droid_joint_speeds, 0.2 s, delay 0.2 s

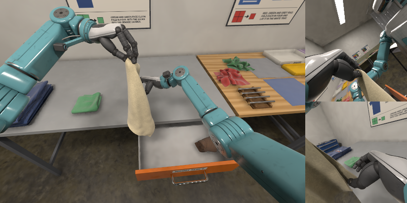R joints 54 4 -24 56 78 -69 3, 571 29 1007, -42 74 -53, 87 50 0, 34, tips 15 22 124, 21 71 125, 4 71 125. L joints 84 16 -52 54 137 -89 -63, 496 14 1219, -32 -60 -73, 21 71 -67, 0, tips 16 -40 124, 22 -50 125, 4 -43 124. Torso joints 351. Base. Head -6 46. Camera 134 -8 1408, 69 -7 -72, -10 -99 0

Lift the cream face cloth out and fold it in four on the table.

[-0.02, 0.00, -0.01, 0.02, -0.01, 0.01, 0.01, 0.64, 0.000, 0.000, 0.000, 0.000, 0.000, 0.000, 0.000, 0.000, 0.000, 0.00, 0.00, 0.00, 0.00, 0.00, 0.00, 0.00, 1.00, 0.000, 0.000, 0.000, 0.000, 0.000, 0.000, 0.000, 0.000, 0.000, 0.000, 0.000, 0.000, 0.00, 0.00, 0.00]
